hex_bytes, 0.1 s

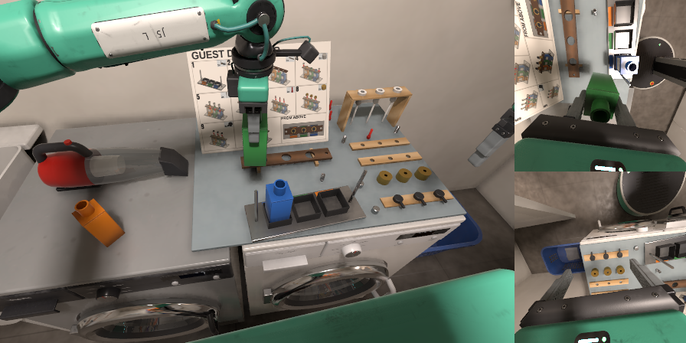R 465 323 318, 0 100 0, -98 0 -20, 110. L -6 314 389, 0 100 1, -1 1 -100, 50. Base. Camera 567, 0 76 65, 100 0 0

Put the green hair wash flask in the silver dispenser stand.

8008008008008008000008BE8287BD8188009BEA85800800800
